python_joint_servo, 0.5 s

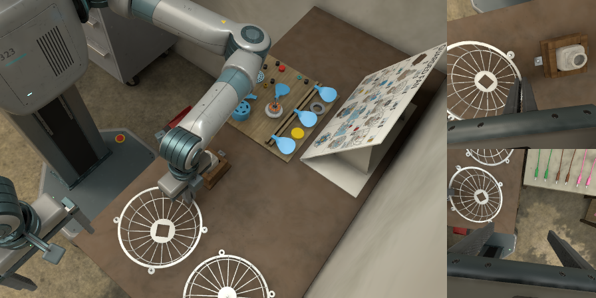R joints 102 52 -82 118 -75 102 -112, 508 -269 237, 0 0 -100, 0 -100 0, 128. L joints 81 20 -83 103 82 -96 79, 563 28 56, 0 1 -100, 6 100 1, 5. Torso joints 658. Base. Camera 841 -210 952, -29 40 -87, 78 63 3
right.servo_j([1.787, 0.914, -1.429, 2.058, -1.304, 1.782, -1.961])
right.gripper.move(0.128)
left.servo_j([1.409, 0.349, -1.453, 1.798, 1.427, -1.668, 1.376])
left.gripper.move(0.005)
torso.move(0.658)
base.move(0.000, 0.000, 0.000)

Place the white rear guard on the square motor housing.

right.servo_j([1.788, 0.913, -1.429, 2.058, -1.304, 1.782, -1.959])
left.servo_j([1.480, 0.420, -1.396, 1.829, 1.519, -1.724, 1.228])
left.gripper.move(0.000)
